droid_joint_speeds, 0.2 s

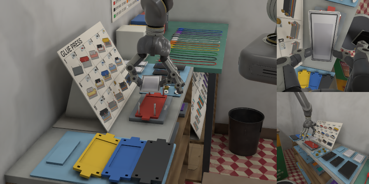R joints -42 28 -27 129 23 30 137, 464 135 110, 6 3 -100, -89 -45 -6, 56, tips 0 -41 165, 30 107 171, 0 38 163, -30 100 174. Torso joints 853. Base. Camera -162 1225 616, 49 -78 -39, -85 -52 -1

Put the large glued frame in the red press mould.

[0.32, 0.42, 0.48, 0.01, 0.66, -0.57, 0.28, 0.73, 0.000, 0.000, 0.000, 0.000, 0.000, 0.000, 0.000, 0.000, 0.000, 0.000, 0.000, 0.000, 0.002, 0.000, 0.000, 0.00]
